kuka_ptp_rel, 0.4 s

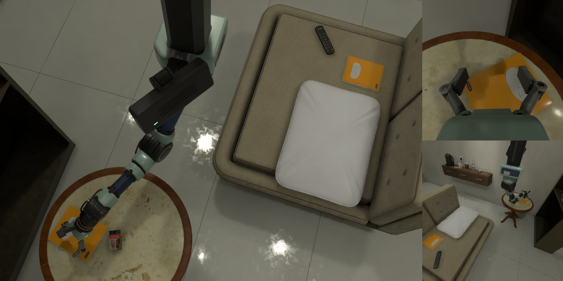R joints 24 33 65 -13 -50 -163, 623 -318 629, 60 -45 -66, -60 -80 0, 96. Torso joints 17. Base. Camera 619 241 2245, -32 -9 -94, -28 96 0

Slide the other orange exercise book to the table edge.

PTP_REL {A1 1.42, A2 -4.00, A3 1.40, A4 0.08, A5 1.99, A6 0.04}
